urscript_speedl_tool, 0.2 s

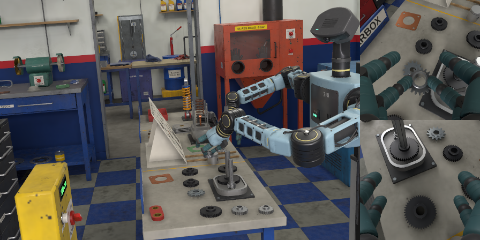R 166 569 1895, -25 64 -73, -95 0 32, 96, tips 19 -56 131, 19 56 131, -19 56 131, -19 -56 131. L 71 511 1616, -40 64 65, 86 0 52, 49, tips 19 32 131, 19 -33 131, -19 -17 129, -19 18 129. Base. Camera 1517, -2 24 97, 100 7 0

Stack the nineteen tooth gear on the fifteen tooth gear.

speedl(in_tool([0.000, 0.000, 0.000, 0.00, 0.00, 0.00]), a=5) # right
rq_move(34) # right
set_thumb([0.000, 0.000, 0.000]) # right
set_index([0.000, 0.000, 0.000]) # right
set_middle([0.000, 0.000, 0.000]) # right
set_ring([0.000, 0.000, 0.000]) # right
speedl(in_tool([0.001, 0.182, -0.009, -0.49, -0.02, 0.39]), a=5) # left
rq_move(145) # left
set_thumb([0.000, 0.000, 0.000]) # left
set_index([0.000, 0.000, 0.000]) # left
set_middle([0.000, 0.000, 0.000]) # left
set_ring([0.000, 0.000, 0.000]) # left
set_base([0.000, 0.000, 0.00])
